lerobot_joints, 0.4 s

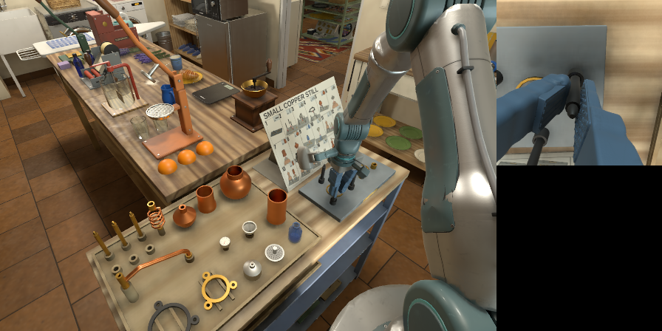R joints 50 47 106 0 27 -25, 373 -403 79, -1 0 -100, 42 91 0, 11. Torso joints 312. Base. Camera 148 234 738, 52 -55 -66, -74 -67 -3
{"j1.pos": 49.6, "j2.pos": 47.0, "j3.pos": 106.3, "j4.pos": -0.2, "j5.pos": 26.9, "j6.pos": -24.6, "grip.pos": 12, "t1.pos": 311.6, "forward.pos": 0.0, "left.pos": 0.0, "turn_left.pos": 0.0}

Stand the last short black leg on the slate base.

{"j1.pos": 49.6, "j2.pos": 47.6, "j3.pos": 106.3, "j4.pos": -0.3, "j5.pos": 26.2, "j6.pos": -24.4, "grip.pos": 0, "t1.pos": 311.5, "forward.pos": 0.0, "left.pos": -0.2, "turn_left.pos": 0.0}
